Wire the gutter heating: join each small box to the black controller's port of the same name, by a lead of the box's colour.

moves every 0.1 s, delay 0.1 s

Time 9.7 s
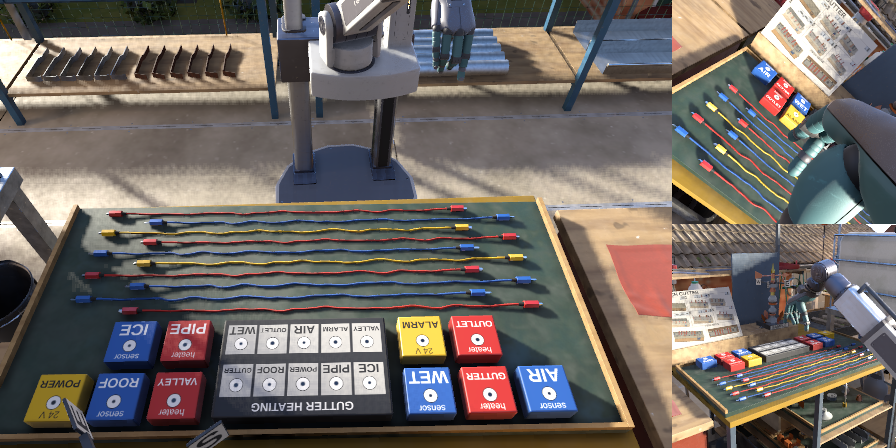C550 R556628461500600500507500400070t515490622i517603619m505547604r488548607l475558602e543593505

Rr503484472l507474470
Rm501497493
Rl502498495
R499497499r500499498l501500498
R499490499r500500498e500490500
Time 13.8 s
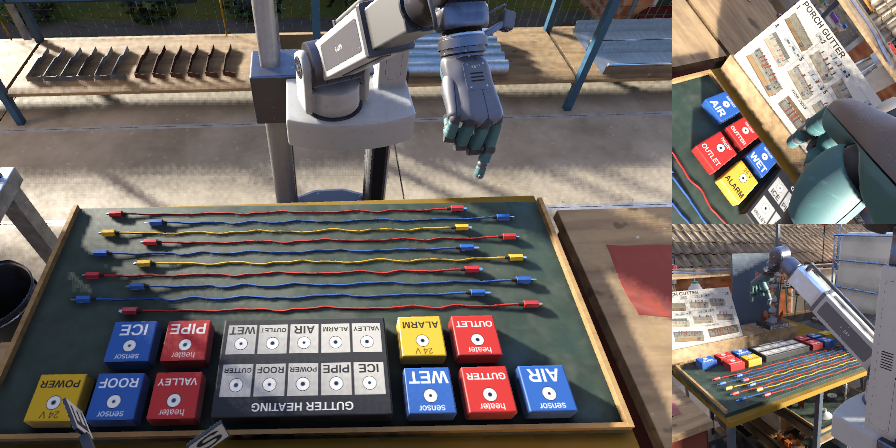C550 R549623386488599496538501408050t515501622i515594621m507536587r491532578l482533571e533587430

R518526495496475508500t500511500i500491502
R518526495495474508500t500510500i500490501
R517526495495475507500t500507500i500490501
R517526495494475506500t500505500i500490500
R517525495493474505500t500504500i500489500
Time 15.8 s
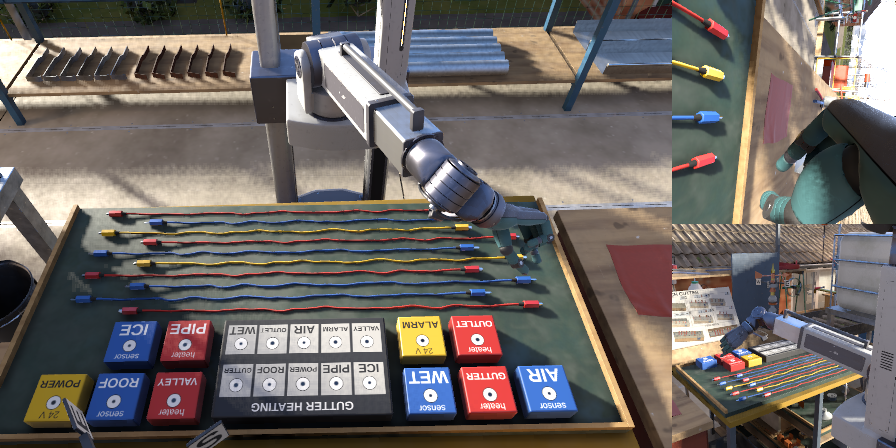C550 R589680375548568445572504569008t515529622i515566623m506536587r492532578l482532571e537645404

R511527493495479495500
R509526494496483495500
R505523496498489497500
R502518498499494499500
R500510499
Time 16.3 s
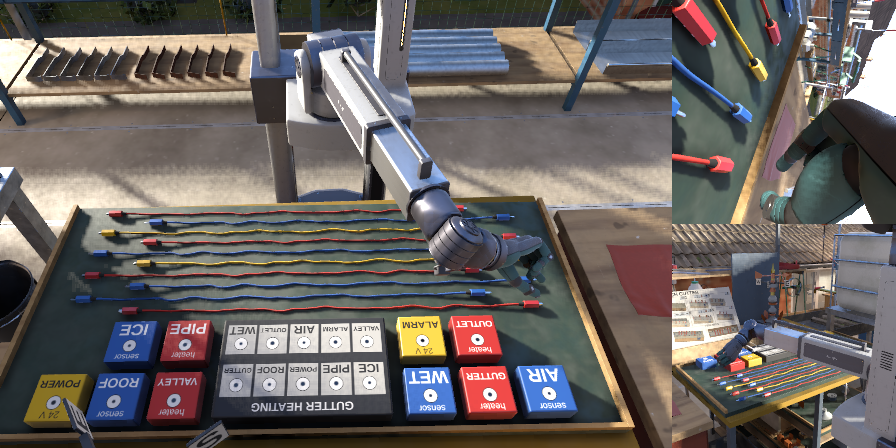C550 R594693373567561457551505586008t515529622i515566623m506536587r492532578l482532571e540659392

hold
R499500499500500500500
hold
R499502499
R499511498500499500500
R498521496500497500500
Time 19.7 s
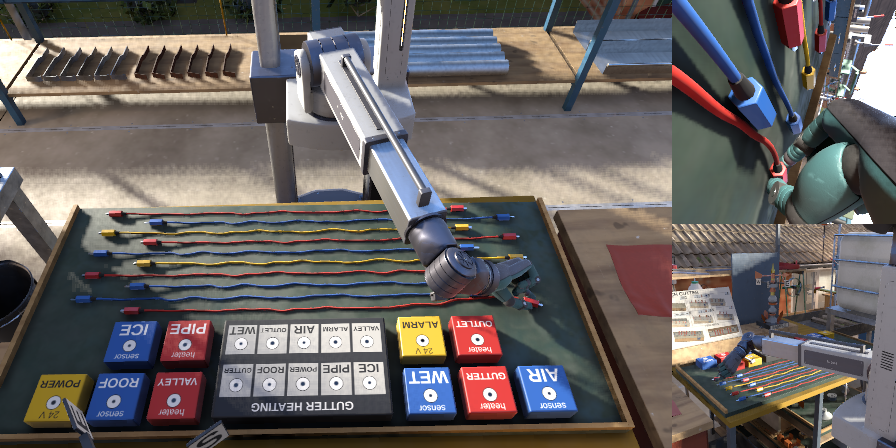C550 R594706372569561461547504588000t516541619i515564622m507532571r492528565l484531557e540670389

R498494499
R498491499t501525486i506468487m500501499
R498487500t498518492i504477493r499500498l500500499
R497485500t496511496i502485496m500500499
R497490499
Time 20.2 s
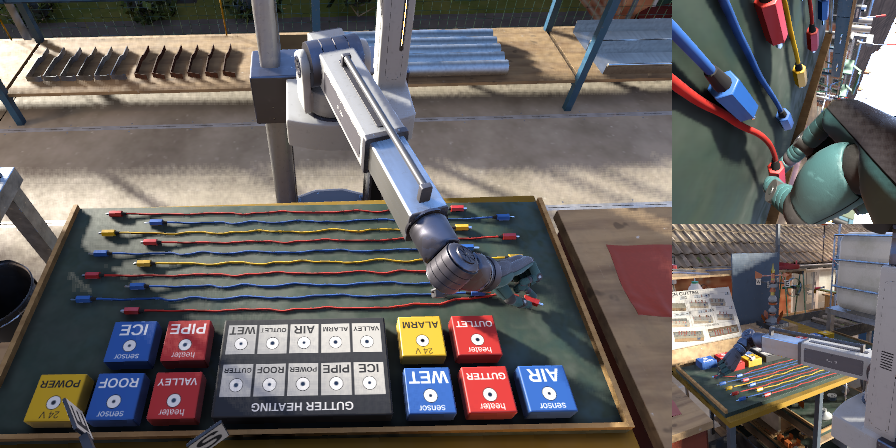C550 R593702371569561460547505588000t519540620i516563622m507533570r492528564l483531556e540665389

Rt497513495r500501499l500500501
Rt498514494
R499500500
hold
hold
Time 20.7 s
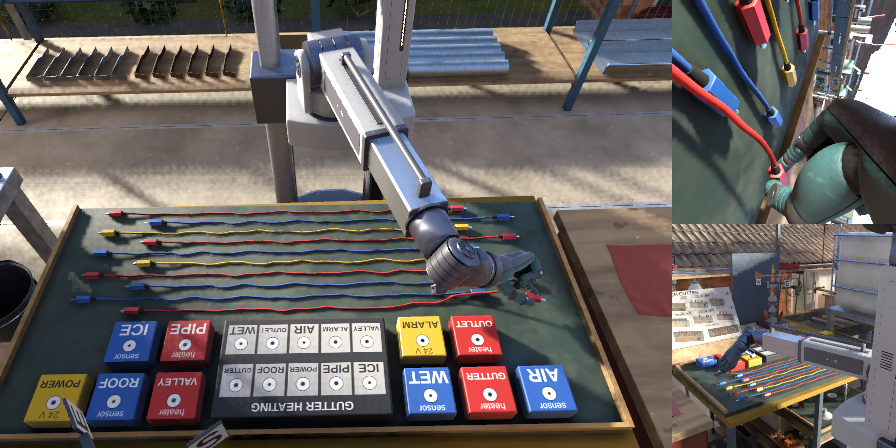C550 R593700371569561460547505588000t516539620i516563622m507532570r492529564l483531556e539665389

hold
R498500499
hold
hold
hold
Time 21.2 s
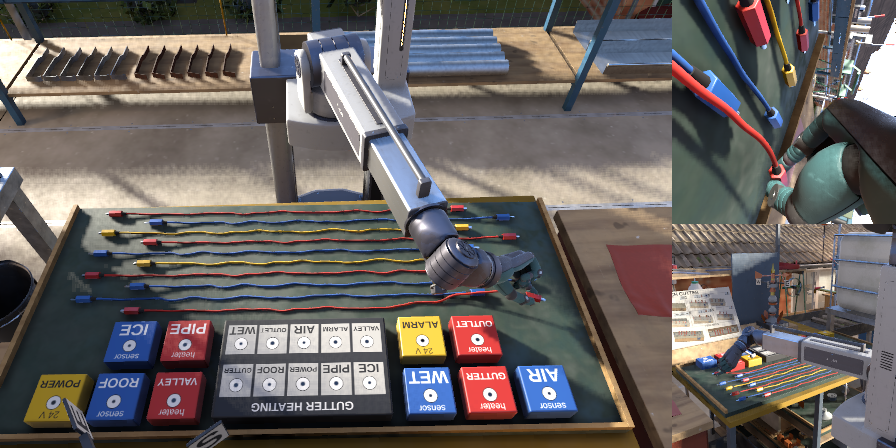C550 R593700371569561460547505588000t515539620i516563622m507532570r492529564l483531556e539665389

R492489499501503501500
R485479498502507502500
R481481497503513505500
R481488496505519507500
R481492495507523508500
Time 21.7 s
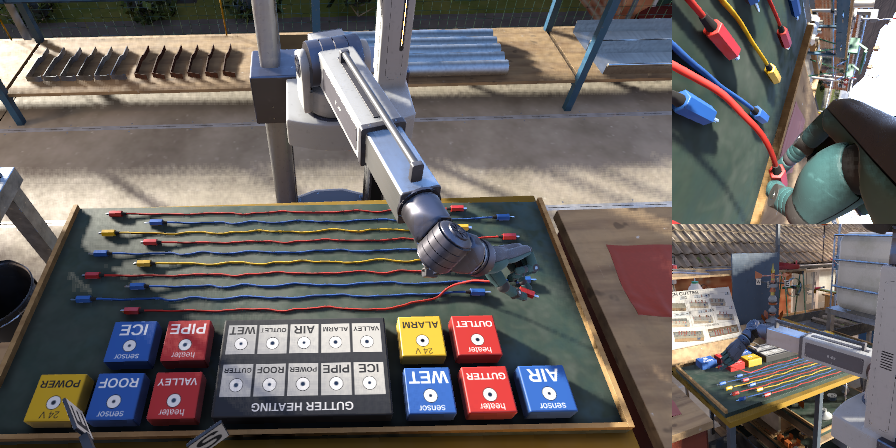C550 R585693370556568452562505578000t515539620i516563622m507532570r492529564l483531556e534656394

R481495494508525509500
R480495493509525508500t501514494i502486497l501500501
R479495493510525507500t502518492i503482495
R479495492511525507500t502516493i503483496
R479495491512525506500
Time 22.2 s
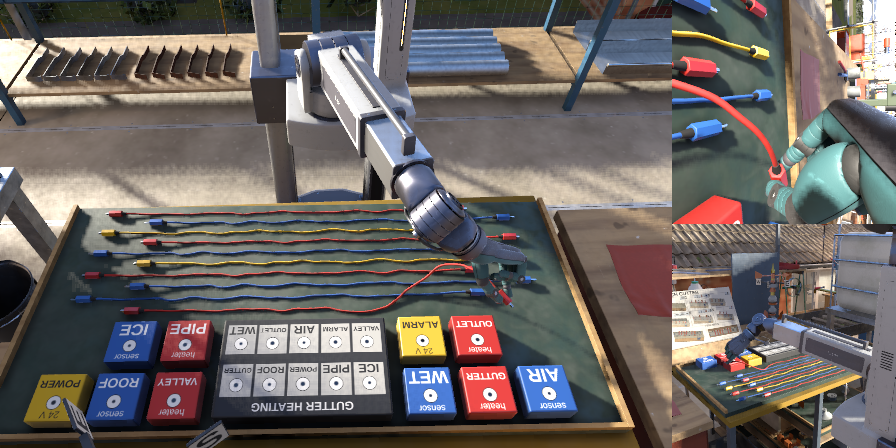C550 R573691366519583448591506542000t516539620i516563622m507532569r492529564l483531556e532648401

R478495491512525505500t502519491i503480494
R476495490513525504500t501514493i502486496
R475495490514525503500t501518491i502483495
R475496489514525501500t501514494i502486497
R474495488515525500500i502485496
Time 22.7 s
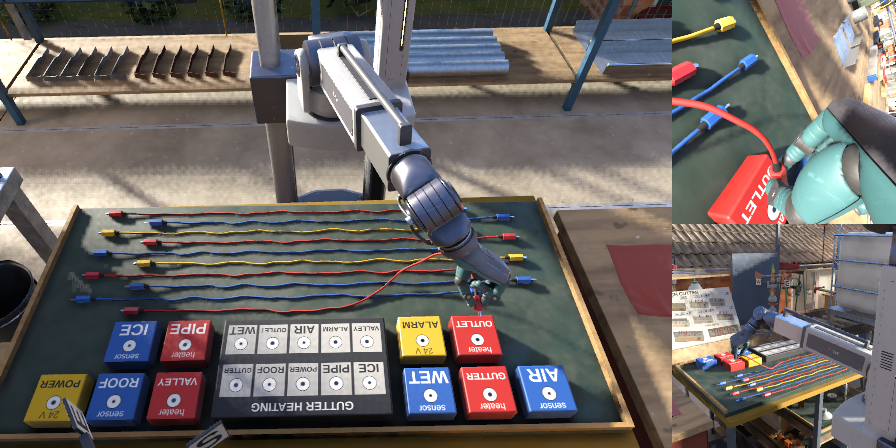C550 R560689361492595468600507497000t516540620i516564622m507532569r492529564l483531556e529642397

R473495488515524499500t500512495
R471495488515524497500
R469496488516523496500
R468496487516523495500
R467496487515523493500
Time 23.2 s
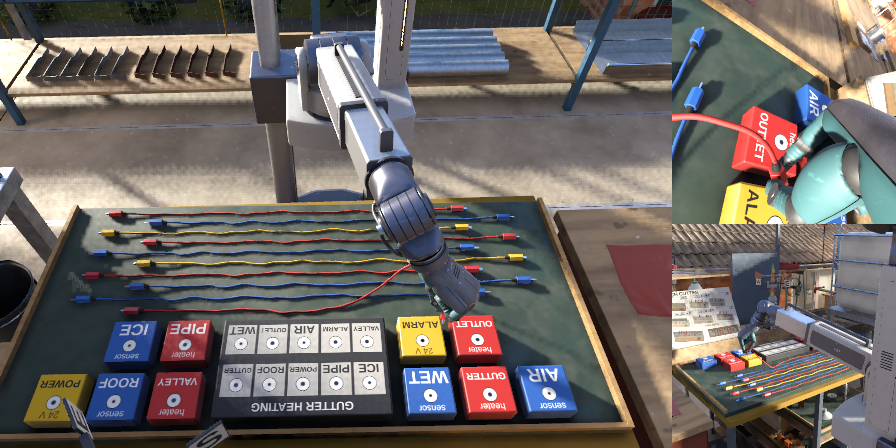C550 R544687356491600503589509456000t516540620i516563622m507532569r492529564l483531556e517638387

R465495487515522492500
R463496487515521490500
R461496486515521488500
R458496486515520487500
R456496486515518485500t500514494
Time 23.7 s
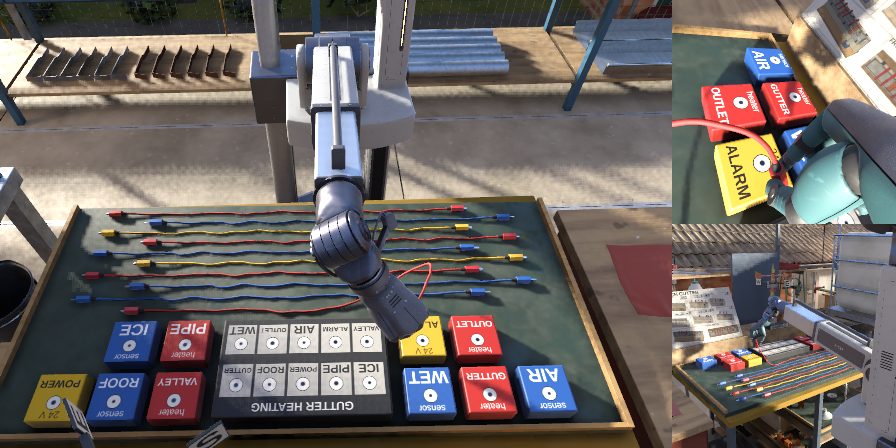C550 R524684349518594530567511426000t516540620i516563622m507532569r492529564l483531556e494639377

R455496486515517484500
R459500487513513485500
R465505489510509487500
R476510493506505491500
R486513496504503494500
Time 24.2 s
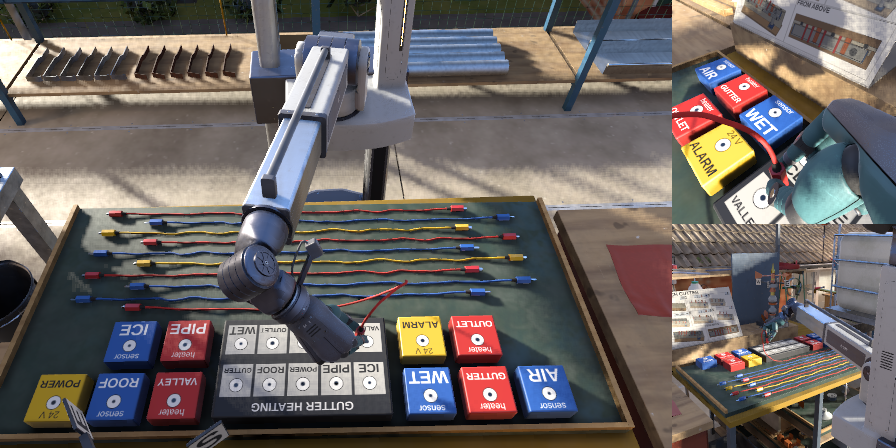C550 R506685343548577542553514416000t516540620i516564622m507532569r492529564l483531556e468647369

R494509498
hold
hold
hold
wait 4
R509503505499500498500
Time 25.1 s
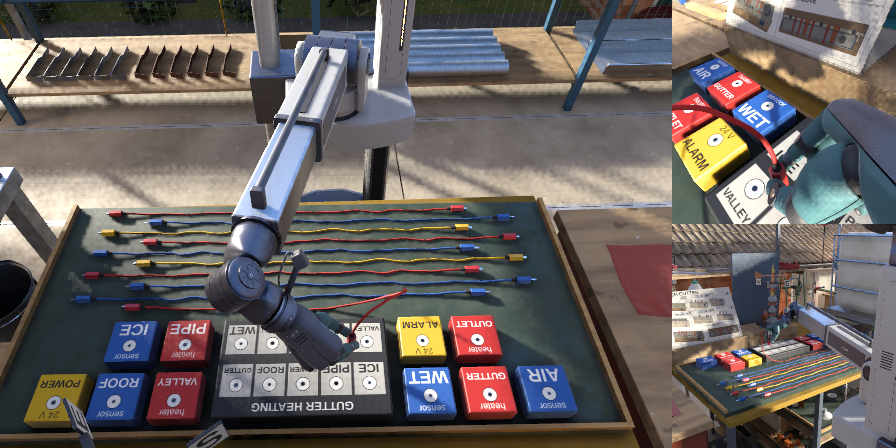C550 R504687343550575543552514416000t516540620i516564622m507532569r492529564l483531556e466649368

R518507510499500496500
R518509511498500495500
R512509509498500495500
R506509505499500497500
R502507501
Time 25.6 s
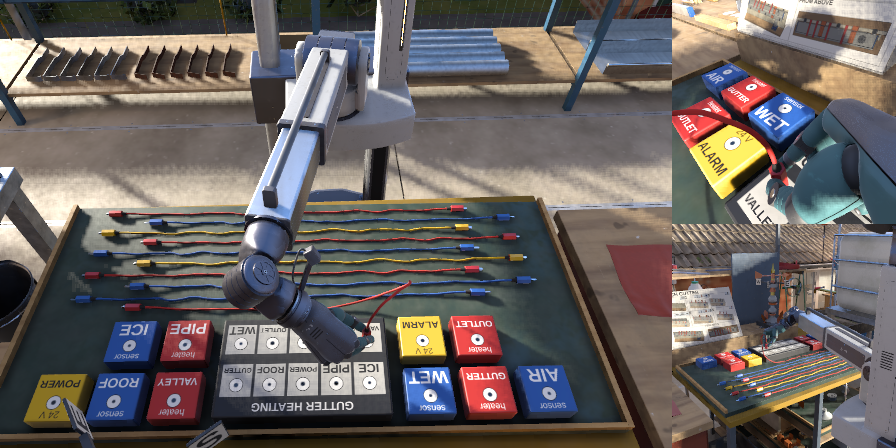C550 R512691348555573541553508415000t516540620i516564622m507532569r492529564l483531556e471656374

R500505499
R499504499
R499504500
R499503500
Rt501516492i502484496
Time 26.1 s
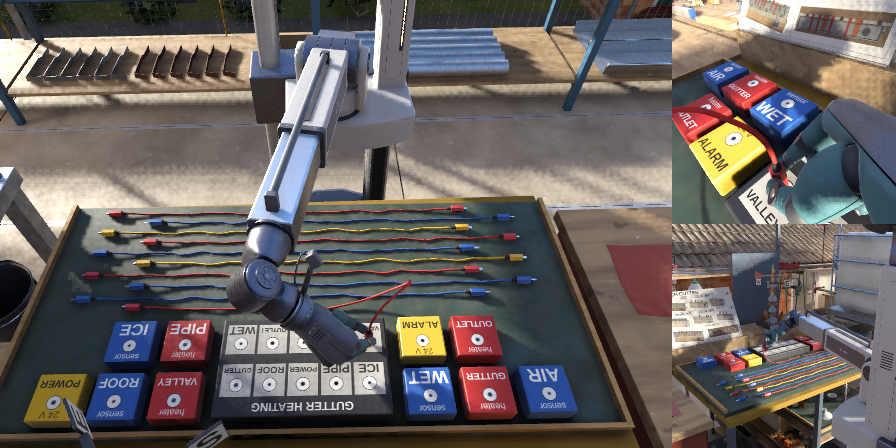C550 R512693348555573541553507415000t516540620i516563622m507532569r492529564l483531556e471658374

Rt502519490i503480494
Rt502522488i504476492
Rt503524486i505472490
R500502500500500499500t503526485i505470489
R499503500498500496500t502523487i504473491
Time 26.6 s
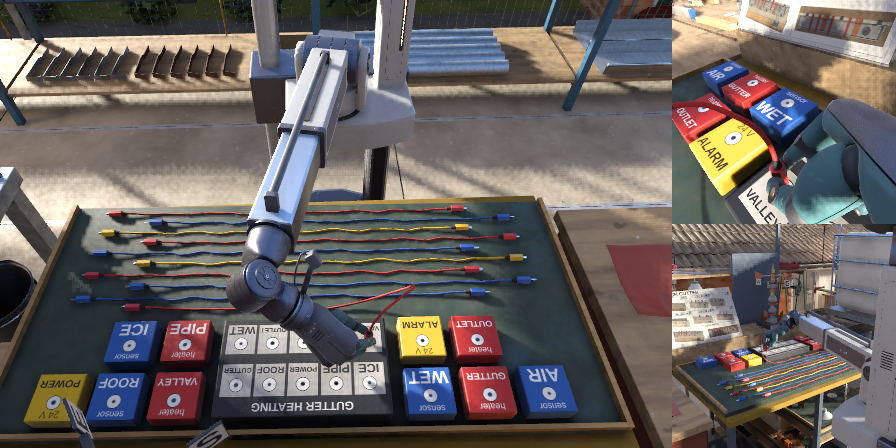C550 R512693348556573541553507415000t516541619i516563622m507532569r492529564l483531556e471658374

R497504501496500495500t501519490i503477493
R498504501496500498500t500517491i500480494
R501503500496500503500t500516492i499483495
R501502501494500511500t501515493i503484496
R502502501491500517500t500514493i502485496
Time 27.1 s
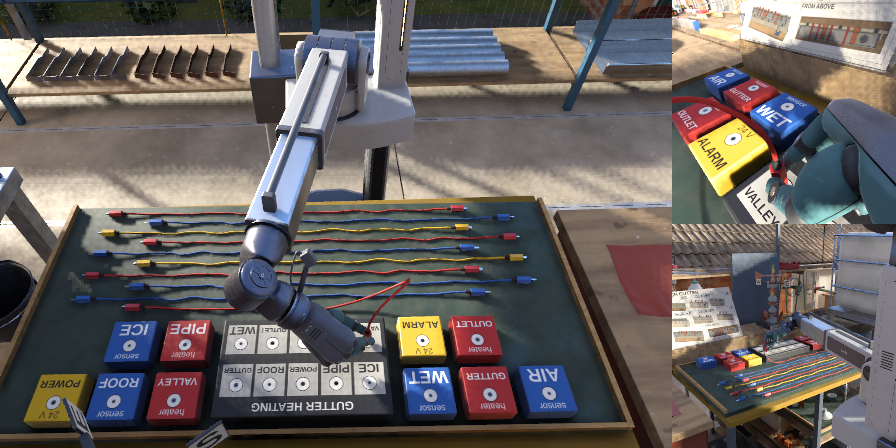C550 R512694348556575535553500415000t517541619i516563622m507532569r492529564l483531556e471658377

R503501501489500519500t499513494i502485496
R503501502488500520500i502486496
R502501502488500520500t499512495
R501501501489500519500t499511495
R500501500493500512500i502486497
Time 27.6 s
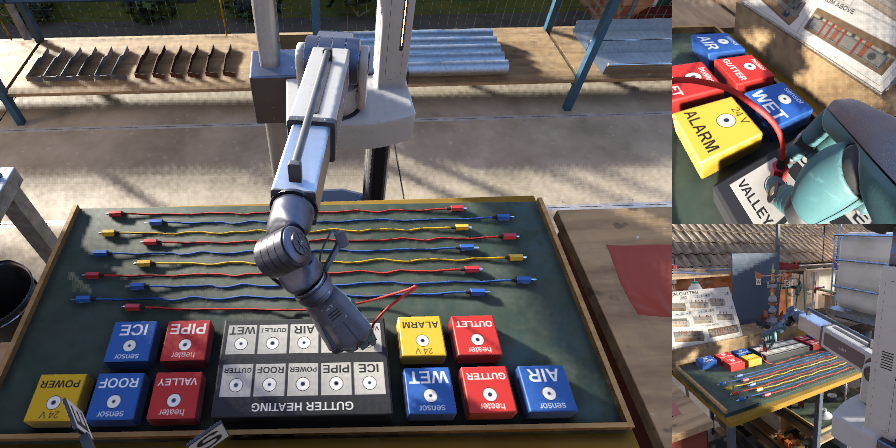C550 R512694349526595517553500415000t517541619i516564622m507532569r492529564l483531556e484649387

hold
hold
hold
hold
R497503498503500495500t499515493i501482495m500501501l501500502
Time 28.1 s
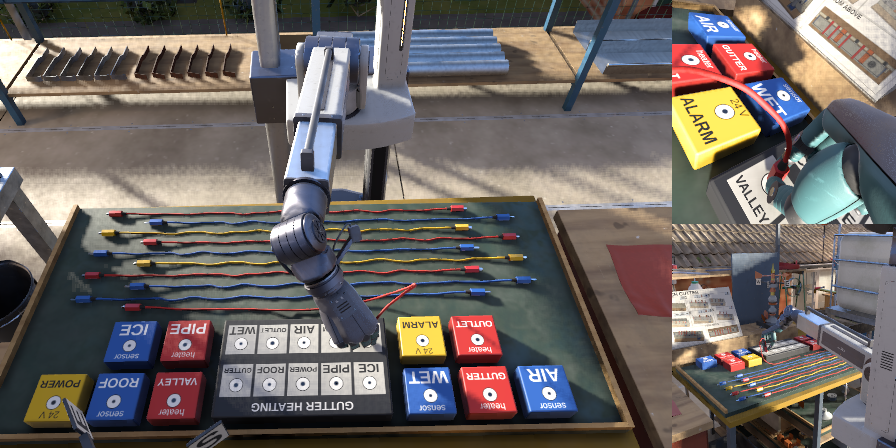C550 R512694348520597512553500415000t517541619i517564623m507532569r492529564l483531556e486649388

R496504498506500491500t502525486i504470489m500501502
R496506498504500493500t503531480i506463483
R498508499501500497500
R498510500t503532480i507462483m500500499l500500501
R498511500499500500500
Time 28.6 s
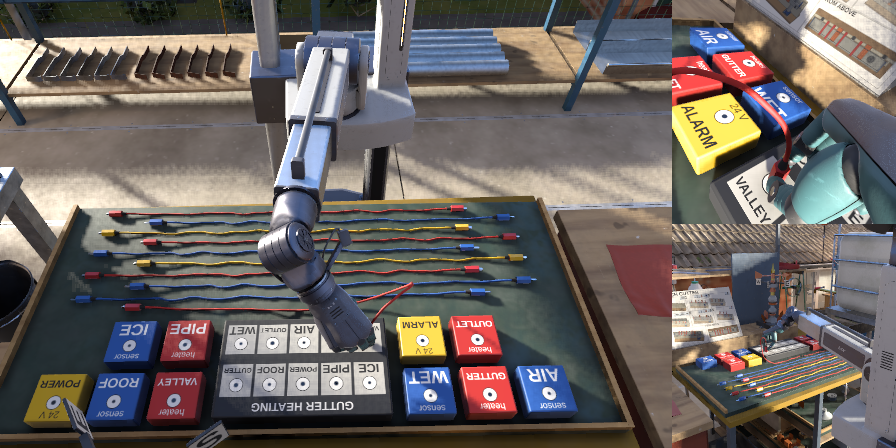C550 R512695348529594517553499415000t517542619i516563622m507533571r492529564l483531557e481651386

R498512499499501500500
R499513499500503500500t503529483i507460482l501500500
R499513500500509500500
R499510501500515500500
R499511502501518500500
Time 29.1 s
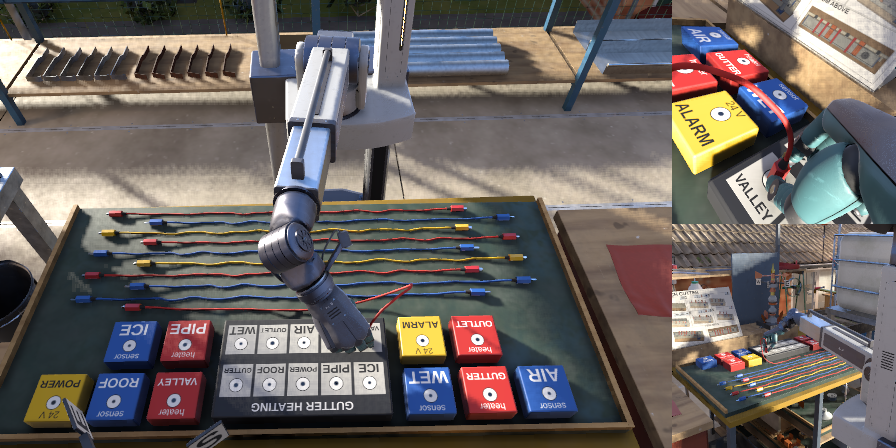C550 R512696348532594512545496411000t517542619i516563623m507533570r492529564l483531557e482653390

R500511502501518501500
R500511501500518501500
R500511501500517501500
R499511501501510501500
R499511500501504501500
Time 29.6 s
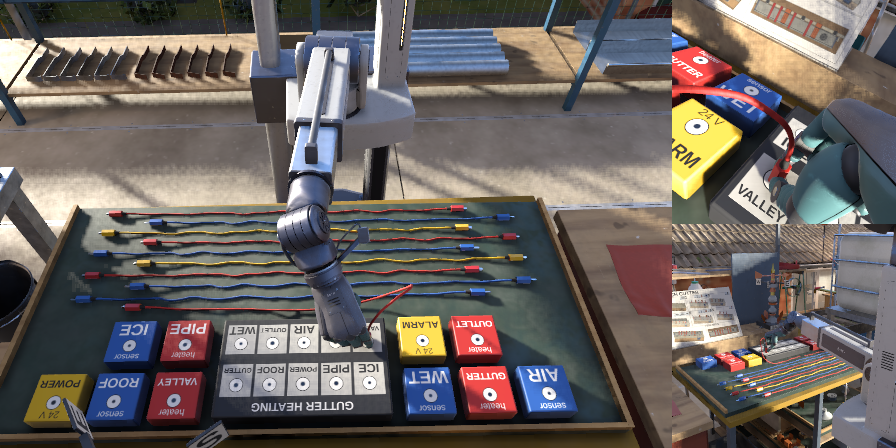C550 R512696349534594502515496401000t514542618i517564623m507533570r492529564l483531556e488654399

hold
hold
R499506500
R499501500
R498499500
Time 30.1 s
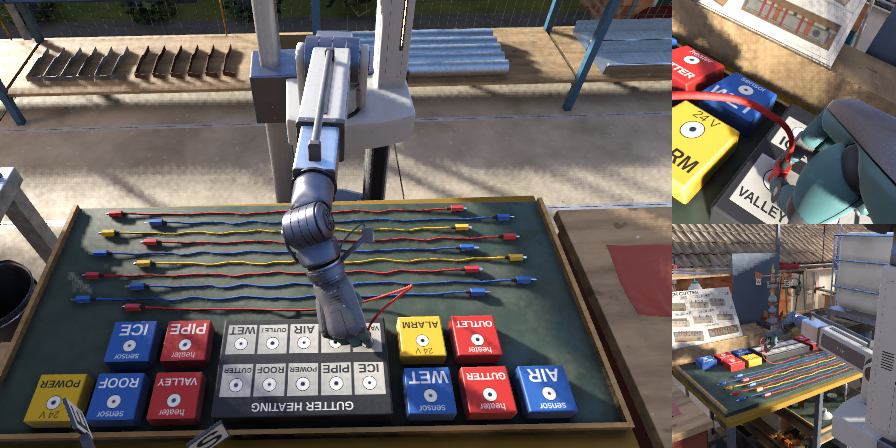C550 R512696349534594502514497401000t514542619i517563623m507533570r492529564l483531556e489653399

R498498500
R498498500
Rt507531481i506462482
hold
hold
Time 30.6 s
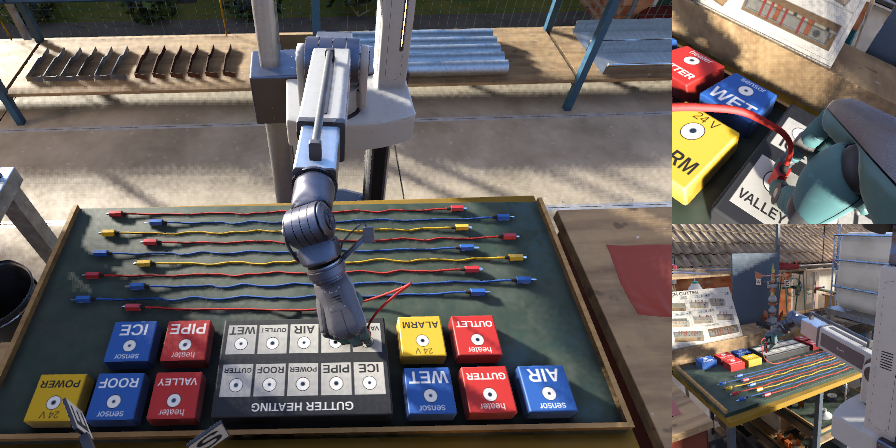C550 R512696349534594502514497401000t513541619i517563622m507533570r492529564l483531556e489652399

R498500500t504517492i503480494
R498501500t500499500i499500500r500501500l500501500
Ri499500500r500500499l499500500
R497499500t499499500i499500500r500499500l500499500
R491490499i499500500r500499500l501500500
R483478498t500499500l501500500
R475466498t500496500i499503500
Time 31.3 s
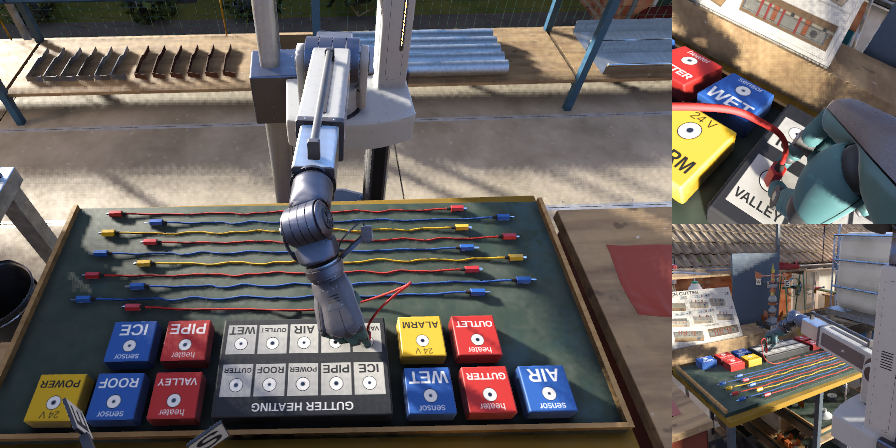C550 R509693349533594502514497401000t513539619i517565623m507533570r492528564l483530556e486648399

R470461498t501492501i500502500m500500506r499501505l500499505
R462461499500500503500t501492502i499501500m500501506r499501506l500501507
R454465501500500507500t501494502m500502508r499503507l500501510
R447481506499500513500m500501504r500502508l500501508
R442499510499499519500t501498501m500500507r500501507l500501505
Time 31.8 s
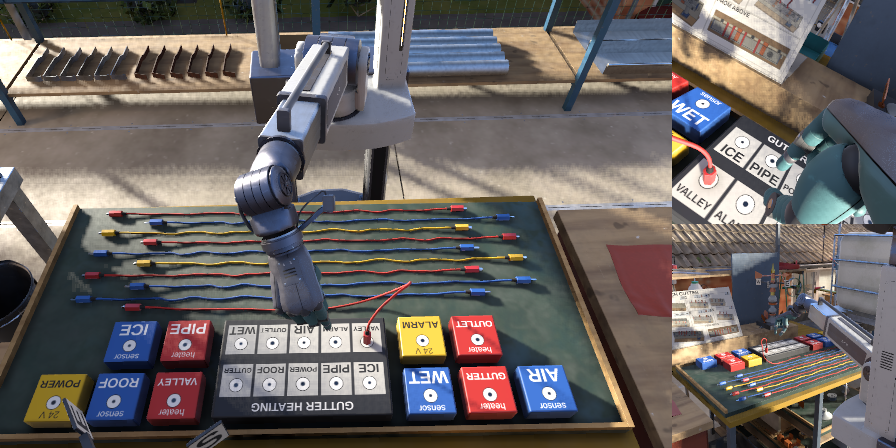C550 R488673348526596501514497401005t514530621i515567623m507534577r492531572l482531564e471632399

R441508512499499521500m500501507l500502504
R441510513499500522500m499502507l500501502
R441511513499500523500l500501503
R441511514498499523500l500500502
R441512514498499523500m500501501
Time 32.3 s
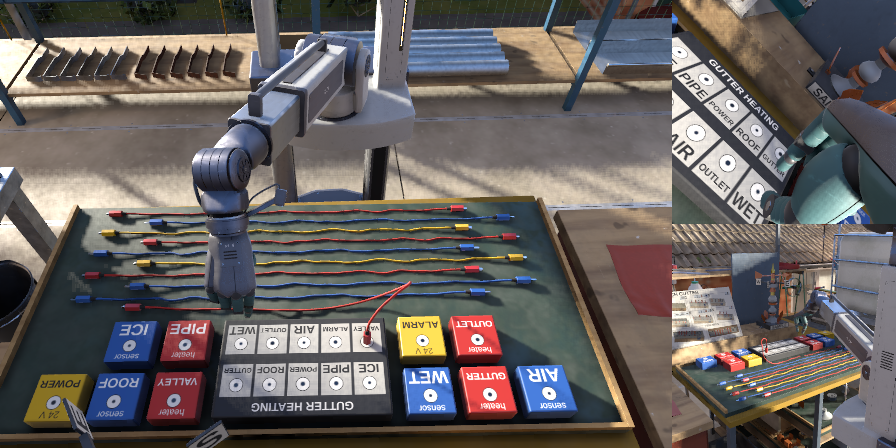C550 R455677355488599498515500401007t515529622i515567623m506536586r492531578l482532570e458633407

R441513515498499524500
R441513515498499525500
R441513516498499525500
R442515517498499526500
R444516517498498526500
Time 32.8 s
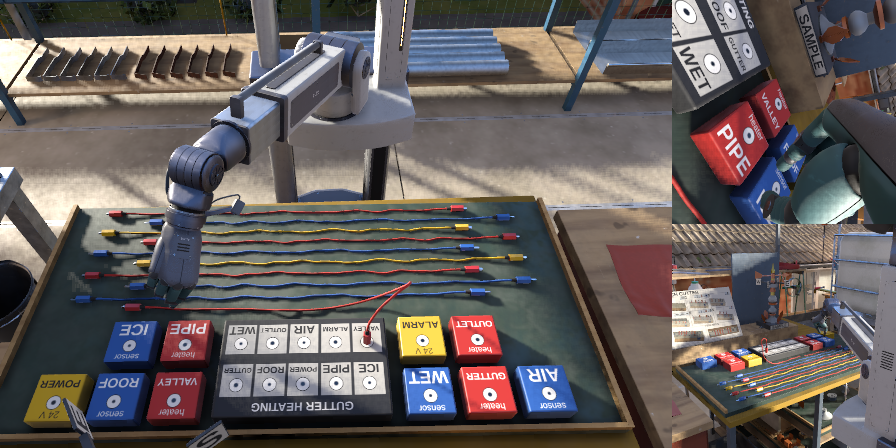C550 R421683363447584493517502402008t515529622i515567623m506536587r492531578l482532570e448644417

R453517515498498523500
R464519512498499519500
R478520508499499513500
R488518504499499507500
R496511501500500503500
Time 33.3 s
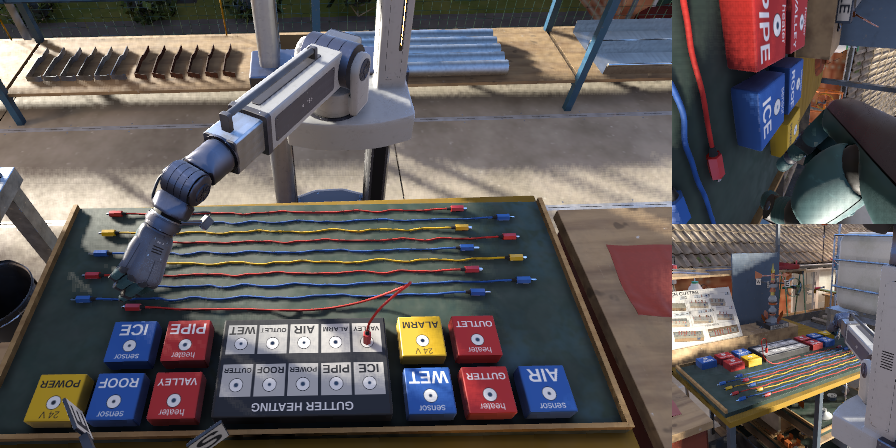C550 R399691370423562488519505402008t515529622i515567623m506536587r492531578l482532570e442658424

hold
hold
R500500499
R500502499
R502513499500501500500
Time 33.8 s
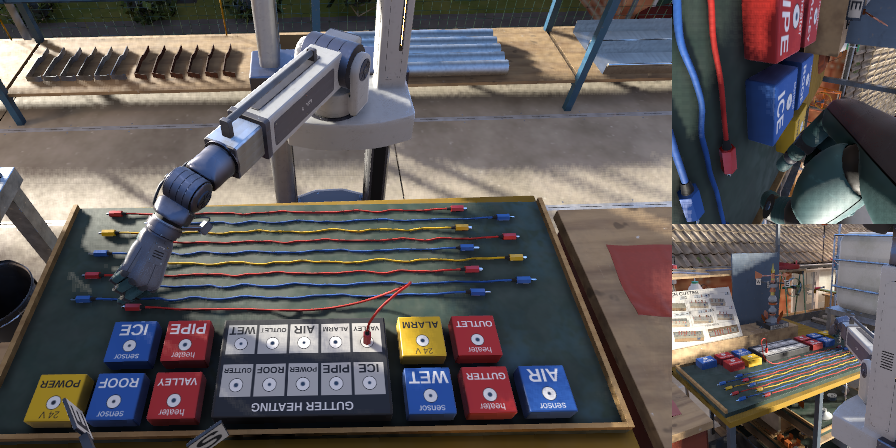C550 R399693370421561489518505402008t515529622i515567623m506536587r492531578l482532570e442659424

R503524499
R503525499500501500500
R502520499
R501515499500501500500
R500511499
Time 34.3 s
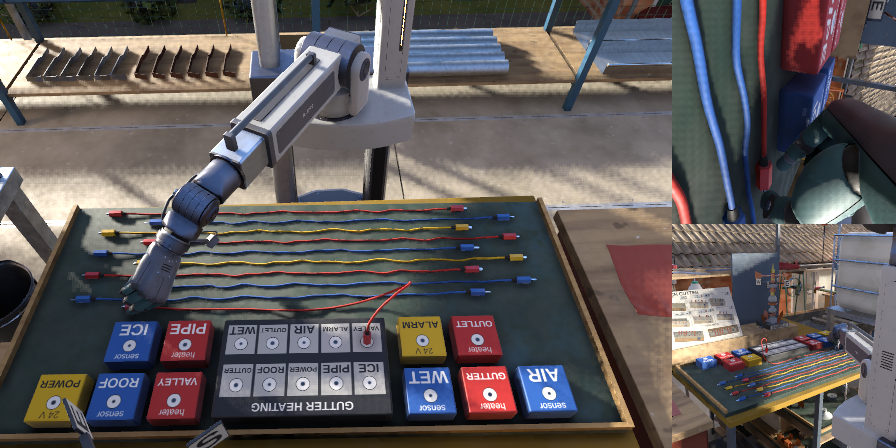C550 R400704370421561490516505401008t515529622i515567623m506536587r492531578l482532570e444668424

R500508499
R500505500
R500505500
R499505499
R499505499t503500500i500499500
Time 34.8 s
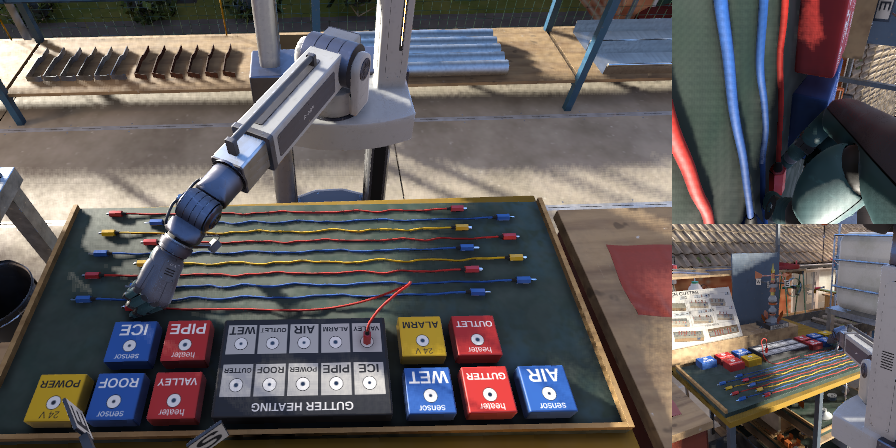C550 R400706370421560490516505401007t513529622i515567623m506536587r492531578l482532570e444670424

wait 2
R499506499t503503500i501497499
Rt502505500i501494499
Ri500496499
Rt502501500i500498500
hold
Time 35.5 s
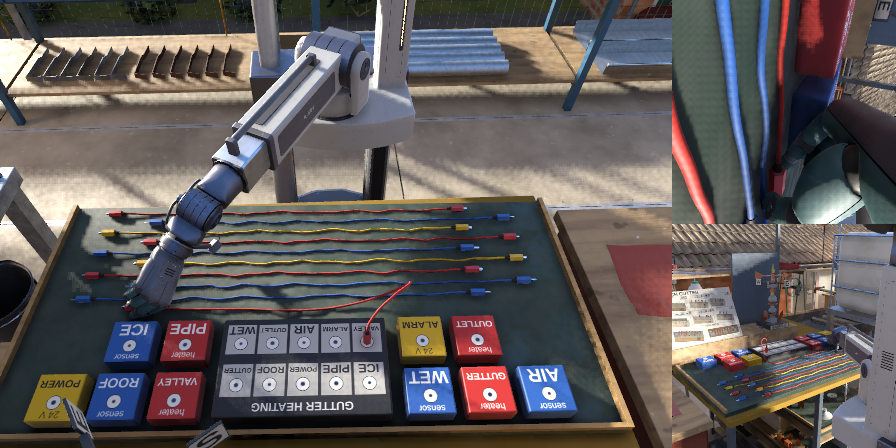C550 R400706370421560490516504401007t513529622i515567623m506537587r492531578l482532570e444671424

hold
Ri501496500
Ri501495499
hold
hold
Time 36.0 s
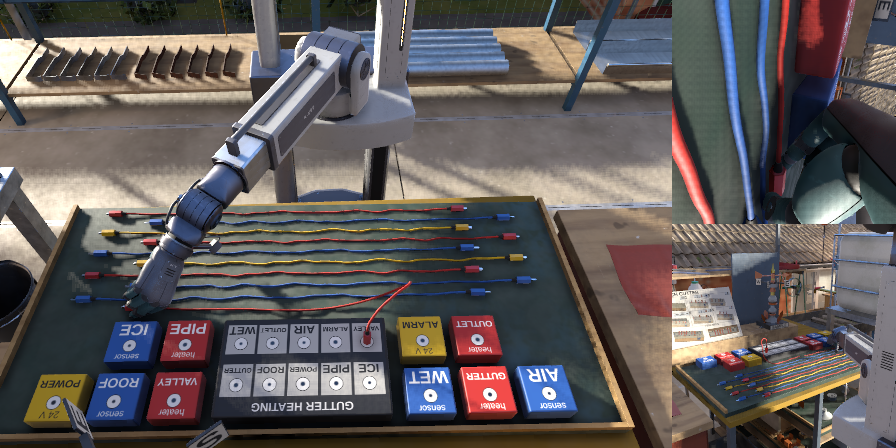C550 R400706370421560490516504401008t513529622i515566623m506537587r492531578l482532570e444671424

Ri500498500
Rt502501500i500499500
R499505500i500498500
R499503499i500496499
R499500499i501495499
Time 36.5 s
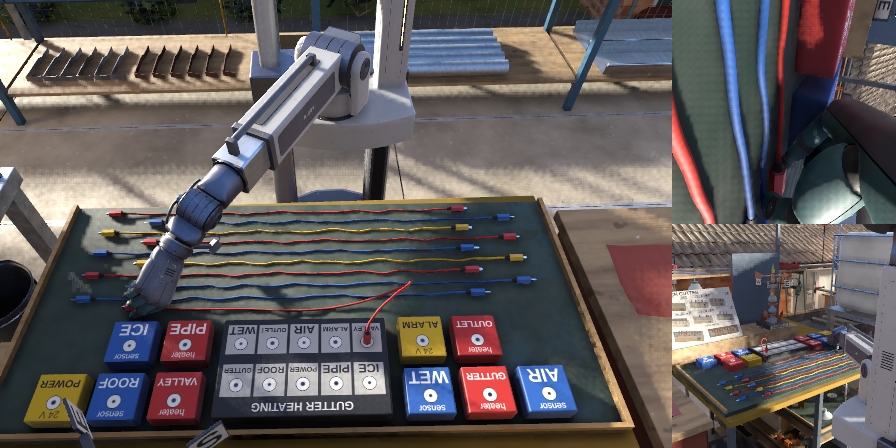C550 R400706370421560490516504401008t513529622i515566623m506537587r492531578l482532570e444670424

R499498499i500496499
R499494500i500499500
R500491500i500503501
R501488499i500502501
R502486499i500499500
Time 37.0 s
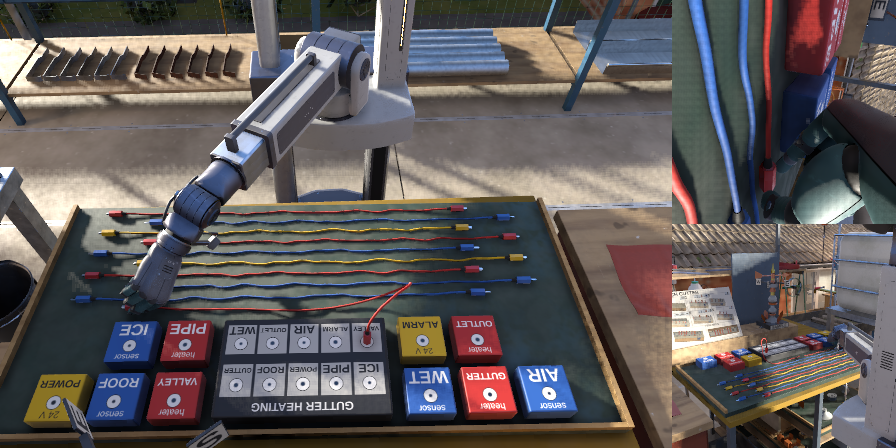C550 R400703370421561490516505401007t514529622i516565623m506537587r492531578l482532570e444667424

R502491499i500496499
R501497499i500495499
Ri500498500
Ri500502501
hold
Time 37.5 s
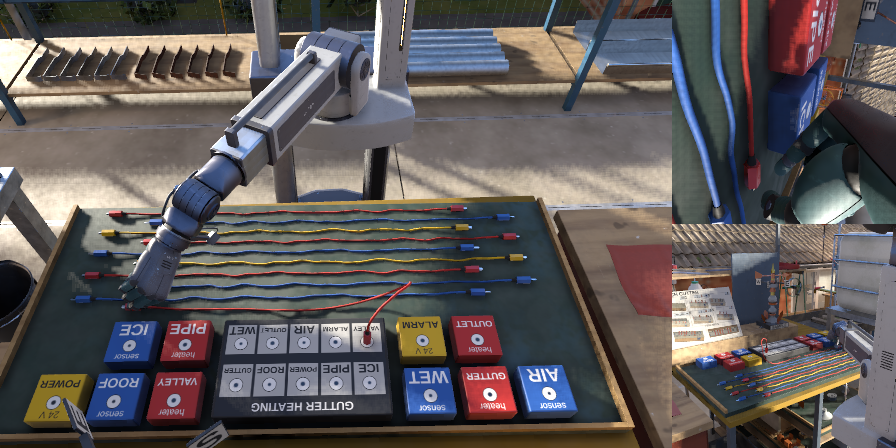C550 R401700370421561490516505401005t514529622i516562622m506537587r492531578l482532570e444665424

Ri500498500
Ri500495499
hold
Ri501496499
Ri501496499
hold
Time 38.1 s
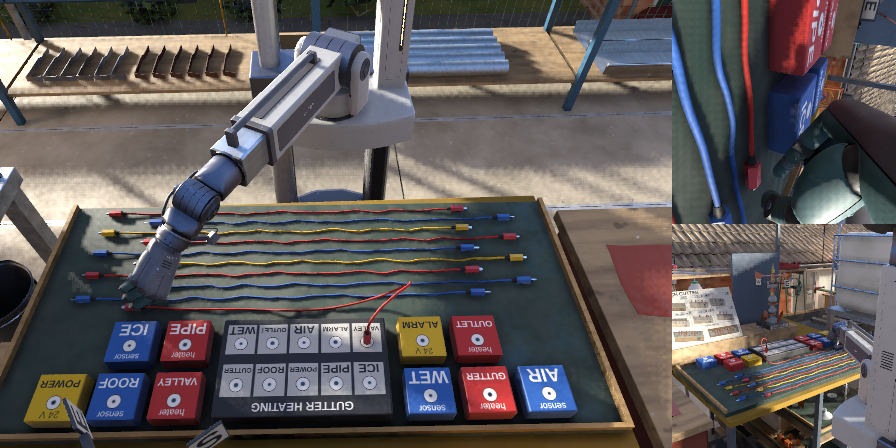C550 R401700370421561490516505401001t514530622i517555621m506537587r492531578l482532570e444665424

Ri500499500
hold
Ri500499500
Rt501502500i500499500
Rt502513497i502490497m500499498r500500498l501500499
Rt500503500i500498500m500499500r499500500l500500501
R500501500t500504500m500500501
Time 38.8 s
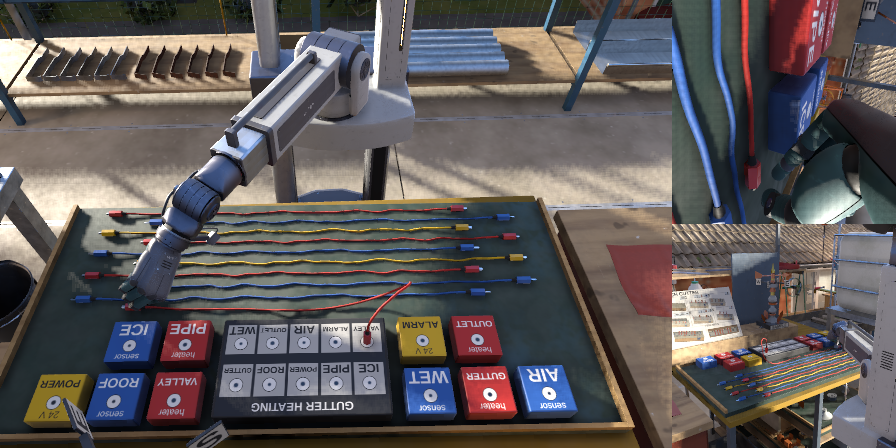C550 R401700370421561490516505401000t516536621i518550619m506536586r492531577l482532570e444665424

R499505500t499502501m500500501
R498510500i500501500
R498510499500501500500t500504500
R499506499t500505500
R499506499t500505500
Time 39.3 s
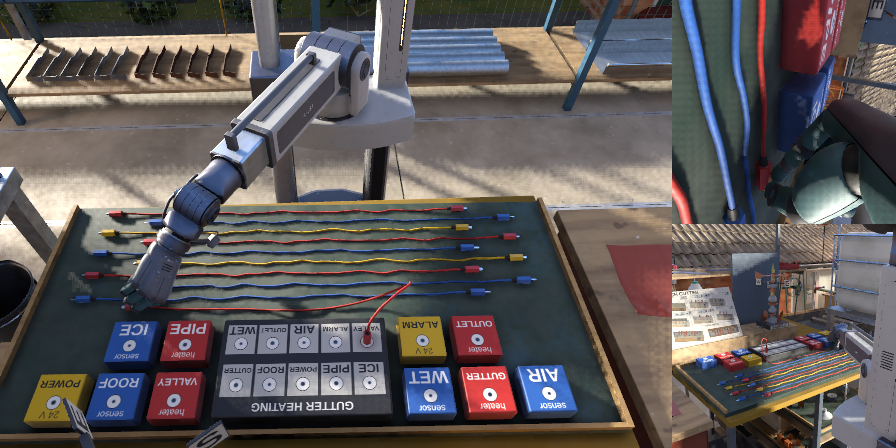C550 R400703370421561491515505401000t515538622i517552620m506536587r491531578l481532571e444668424

R499508500t500505500i499506502
R500510500t501505498i500501501m500499497r501500497l501500498
R499512499t501514493i501491497m500498496r501499496l502500497
R499513498t503526485i504478490m500498496r501499496l502499496
R499514499t505533479i506470483m501498496r500499496l502499496
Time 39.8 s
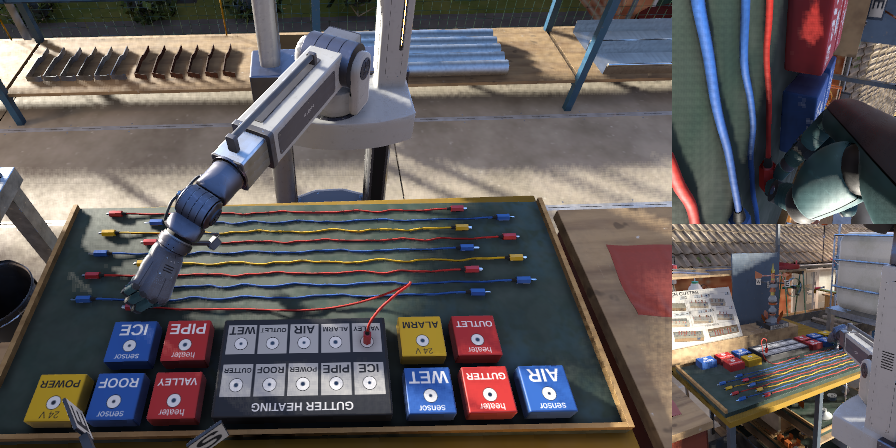C550 R400704370420560490516504401000t515541622i517552620m506536586r492531576l482532568e444669423

Rm501498496r500499496l501499496
R499515500m501498496r500499496l501500496
Rm500498496r500499496l501500496
Rm500498496r500499496l501500496
R498514500t506530481i506472484m500499497
R498510500t505524486i505478489r500500499l501500500
R499504500t503506496i501495498m500499501r499501503l500500504
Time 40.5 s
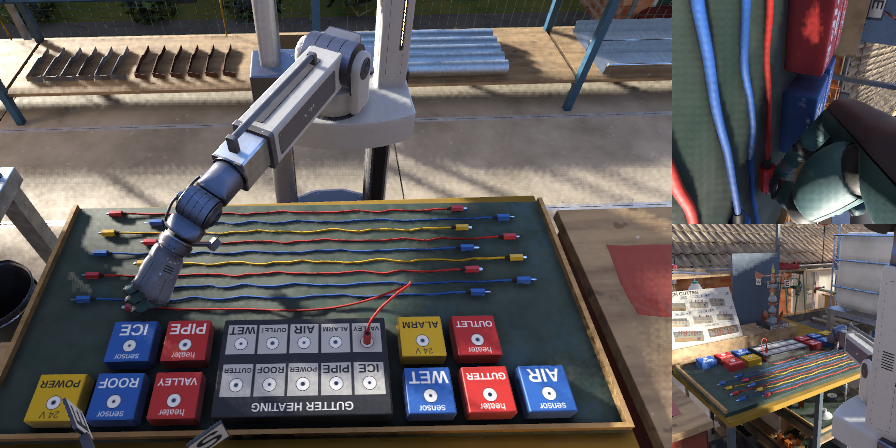C550 R400704370420560490516504401000t514543620i517552620m506537582r492529569l484531560e444669423

R499499500t501489501i498511503m500499504l499501508
R499495501501500499500t501487501i498515503r499503506l499501506
R499493501500499499500i498517503m500500503r500502505
R499492500500497500500l500501502
R500493500500496501500t500497501i500502500r500500502l500501502
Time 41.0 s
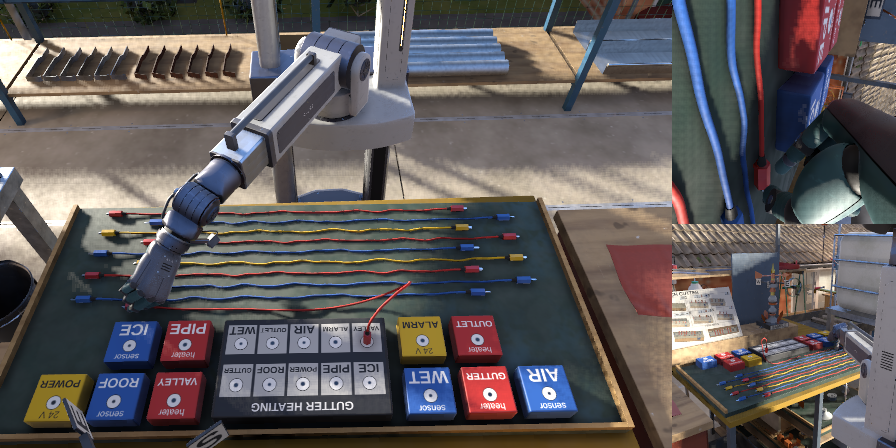C550 R400702370422561489517504402006t515531621i515567623m506536586r491531576l482531567e443666424

R500494500500496500500i500498500l500501504
R500495499500496500500
R500495499500496500500
R500495500500496500500
R500495500500496500500
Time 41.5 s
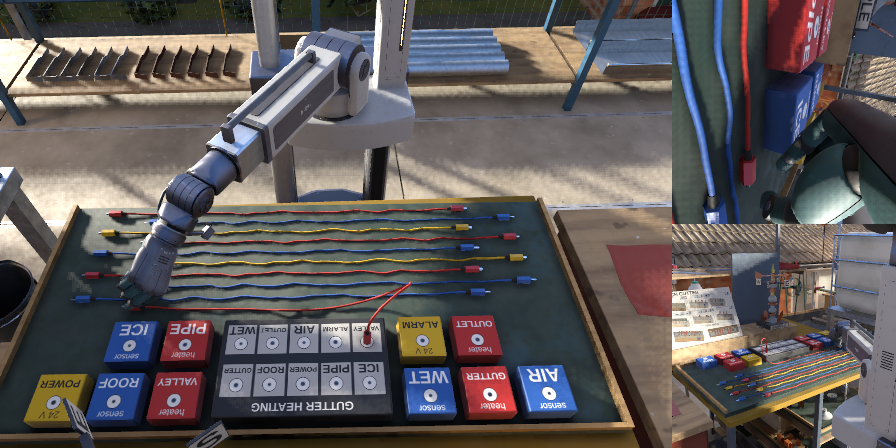C550 R400698370422561483524504403008t515529622i515566623m506536587r491531578l482532570e441663427

R500495500500496500500
R500494500500496500500
R500496500500497500500
hold
hold
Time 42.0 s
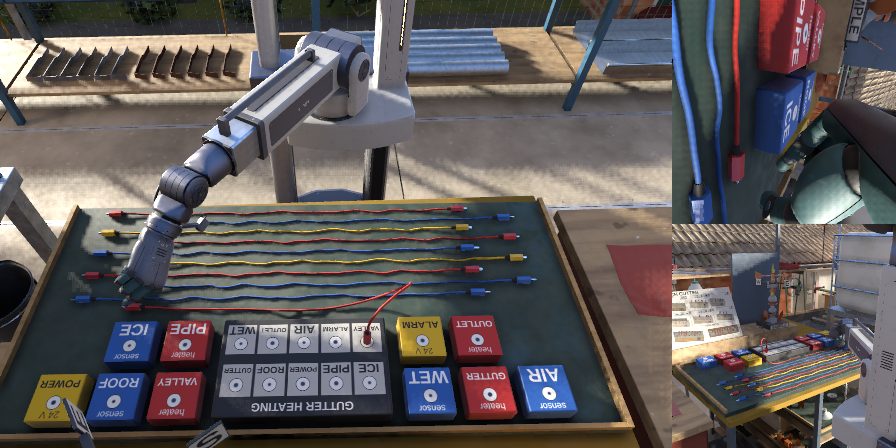C550 R400695370424561478531504405007t515529622i515566623m506536587r491531578l482532570e440661428

hold
hold
R500501499
R500502499
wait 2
R500500499
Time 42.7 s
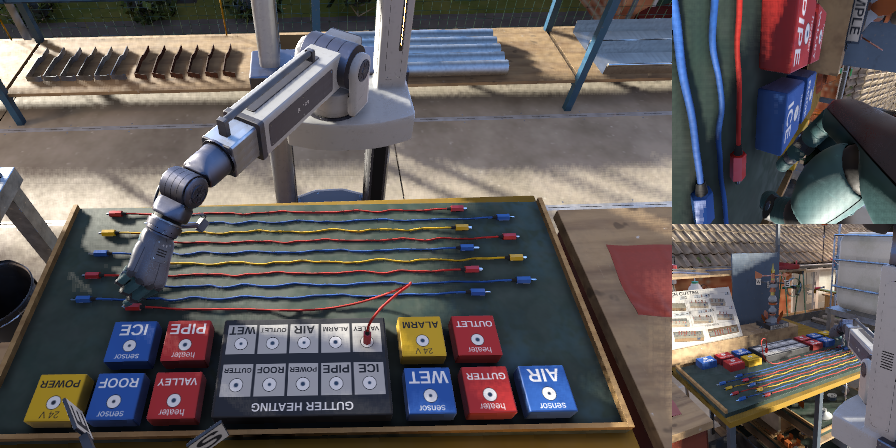C550 R400696370424561478531504405007t515529622i515566623m506536587r491531578l482532570e440661428

hold
R500503499
R500511499501500500500
R500517498
R500517497
R500515497
R500512497
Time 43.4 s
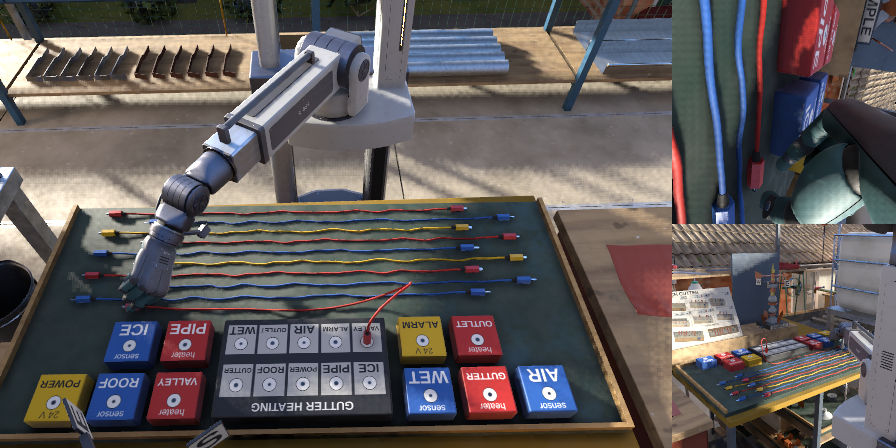C550 R400703370424561479531505405007t515529622i515566623m506536587r491531578l482532570e439667427

R501508496
R501505495
R500504495
R500504497
R500504498
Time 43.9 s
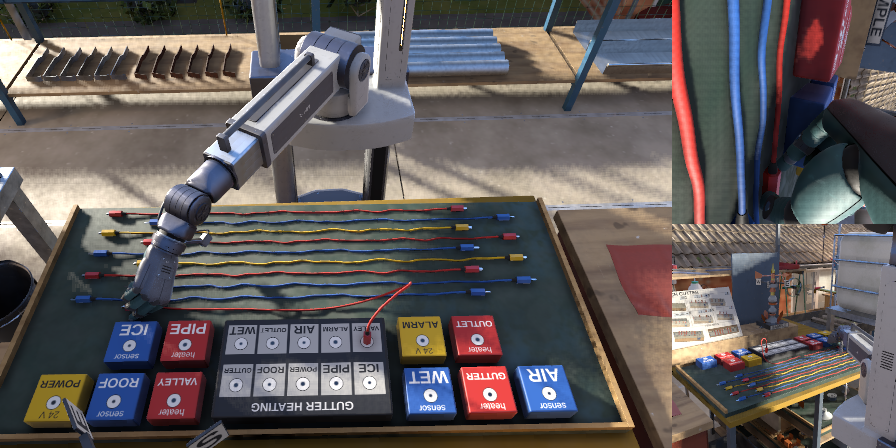C550 R400706368424561479530505405009t514527622i515566623m506536587r491531578l482532570e439670425

R500505499t501502499
R499505499
Rt502503499
Rt503503500
hold
Rt503504500
R499505498t502501500i500497500
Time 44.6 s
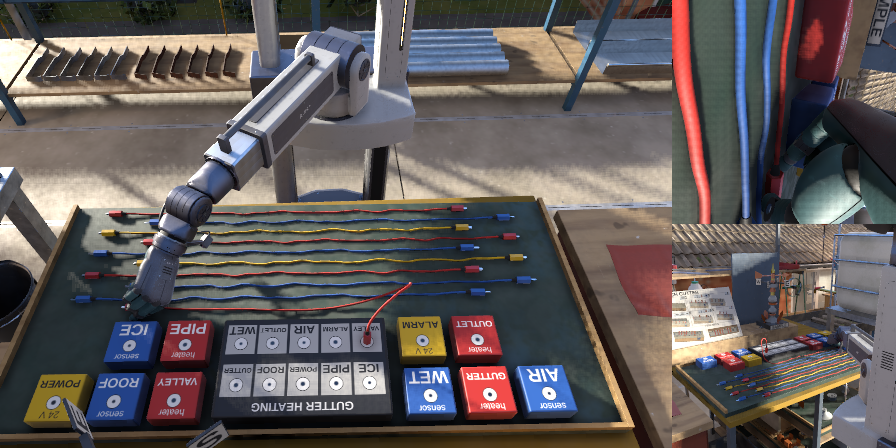C550 R400706368423561478530504405009t513527622i515566623m506536587r491531578l482532570e439670426

R499506498t502500500i501495499
Ri501495499
R499507499
Ri500499500
hold
hold
